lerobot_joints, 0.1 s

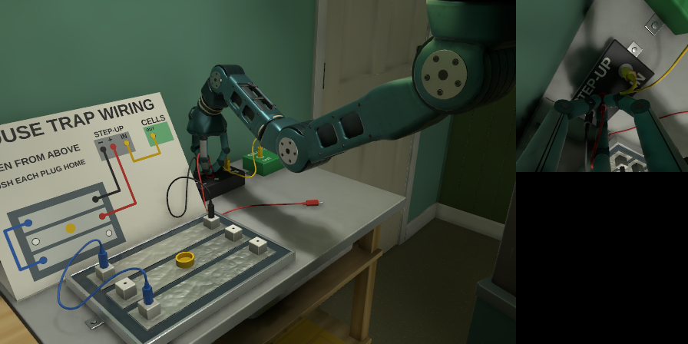R joints -10 51 66 8 -78 168, 674 118 65, 0 0 -100, -92 -38 0, 6, tips 0 -10 152, 10 6 151, -10 6 152. Torso joints 621. Camera -305 535 510, 80 -46 -40, -50 -87 0
{"j1.pos": -9.7, "j2.pos": 50.9, "j3.pos": 66.1, "j4.pos": 8.4, "j5.pos": -78.0, "j6.pos": 168.4, "grip.pos": 4, "thumb_x.pos": 0.0, "thumb_y.pos": -10.1, "thumb_z.pos": 152.0, "index_x.pos": 10.4, "index_y.pos": 6.0, "index_z.pos": 151.3, "middle_x.pos": -10.3, "middle_y.pos": 6.0, "middle_z.pos": 152.1, "t1.pos": 621.2}

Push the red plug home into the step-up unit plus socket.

{"j1.pos": -9.7, "j2.pos": 50.9, "j3.pos": 65.9, "j4.pos": 8.4, "j5.pos": -77.8, "j6.pos": 168.3, "grip.pos": 18, "thumb_x.pos": 0.0, "thumb_y.pos": 15.7, "thumb_z.pos": 135.6, "index_x.pos": -19.1, "index_y.pos": -11.0, "index_z.pos": 127.4, "middle_x.pos": 21.1, "middle_y.pos": -12.0, "middle_z.pos": 126.2, "t1.pos": 621.4}
